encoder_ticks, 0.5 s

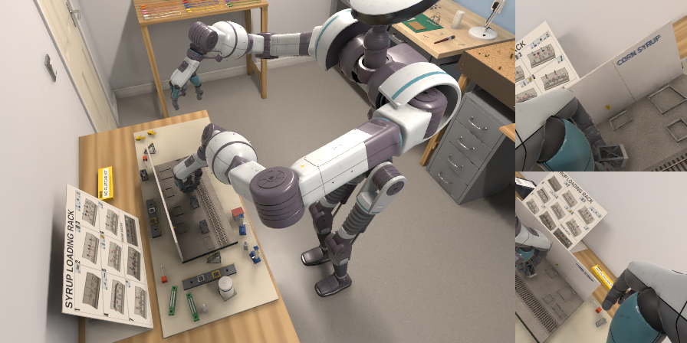R joints 41 61 -13 122 64 -83 15, 602 -353 1144, 2 -4 -100, 93 36 1, 57, tips 22 2 154, 21 104 154, 8 54 93. L joints 98 18 -109 103 41 -79 105, 674 -86 947, 4 1 -100, -99 -14 -5, 9, tips 22 -38 153, 24 -78 155, 9 -56 81. Torso joints 543. Base. Camera 691 805 1958, -21 -64 -74, -95 32 -1
2519,2745,1899,3435,2775,1106,2214,57,22,2,154,21,104,154,8,54,93,3166,2257,812,3219,2513,1147,3246,9,22,-38,153,24,-78,155,9,-56,81,543,0,0,2048

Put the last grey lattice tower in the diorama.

2658,2575,1720,3404,2402,867,2568,33,21,20,153,22,90,154,8,54,93,3223,2355,815,3302,2539,1218,3140,19,22,-31,153,23,-85,155,9,-55,89,543,0,0,2048
